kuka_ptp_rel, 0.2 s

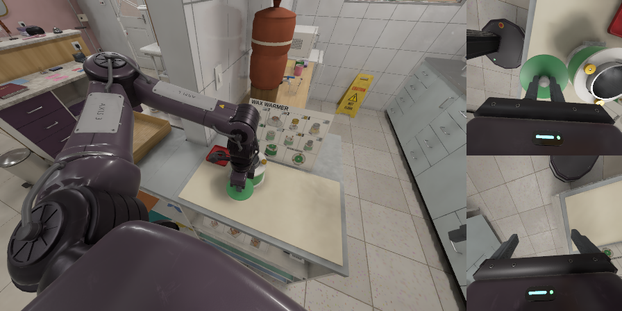R joints 147 54 -141 103 -83 28 126, 458 -353 336, 0 0 -100, 0 100 0, 110. L joints 110 50 -117 123 -73 4 92, 391 193 183, 0 0 -100, 93 35 0, 22. Torso joints 844. Base. Head 34 48. Camera 121 43 693, 56 37 -74, 55 -83 0

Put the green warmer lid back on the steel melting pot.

R: PTP_REL {A1 0.03, A2 -0.17, A3 0.04, A4 -0.20, A5 -0.10, A6 0.18, A7 -0.11}
L: PTP_REL {A1 3.41, A2 -1.78, A3 -1.46, A4 -7.41, A5 -0.33, A6 4.85, A7 6.04}
L: GRIP(15.9)
SET_torso({t1 -1.4})
